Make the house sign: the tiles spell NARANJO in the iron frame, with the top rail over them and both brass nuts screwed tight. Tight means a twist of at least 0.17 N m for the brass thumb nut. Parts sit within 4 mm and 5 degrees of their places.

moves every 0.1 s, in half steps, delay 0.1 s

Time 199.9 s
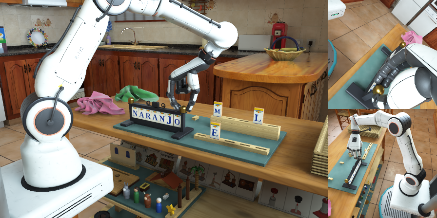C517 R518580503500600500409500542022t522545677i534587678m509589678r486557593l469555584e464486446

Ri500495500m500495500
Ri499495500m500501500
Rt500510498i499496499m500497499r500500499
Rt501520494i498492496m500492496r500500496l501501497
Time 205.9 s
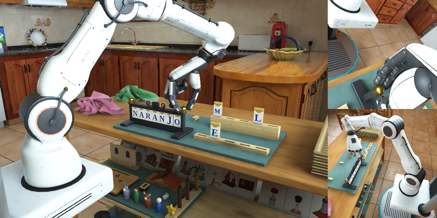C517 R518580503500600500400500500024t511543675i535585677m509592678r486561580l469559573e467490453

Rt507495501i499511501m500503500r500498505l501498504
Rt504499501i499504501r500496506l501498507
Rt503499501r500497505l501499506
hold
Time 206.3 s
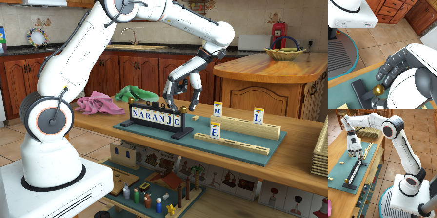C517 R518580503500600500400500500040t520536676i534597678m509597678r486556588l469556581e467490453

Rt501500500r500500503l501500503
R499494497r500501502
R499478497r500501502l500500501
R498456495r500501502
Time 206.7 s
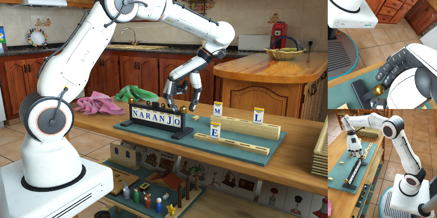C517 R518580503500600500400500500040t521536677i534597678m509597678r486556592l470555585e467490453

R493438477
R489428455
R486434433
R483446425
